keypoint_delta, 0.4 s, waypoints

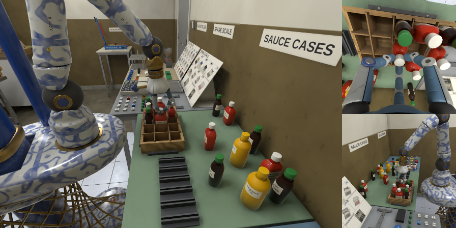R -44 340 587, 8 100 2, 30 -4 95, 23, tips 0 -19 146, 18 11 146, -16 9 146. Base. Camera 465, 0 53 85, 100 0 0

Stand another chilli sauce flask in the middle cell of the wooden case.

R521470489495500485504499517t500492500i508504500m492504500 B500500500
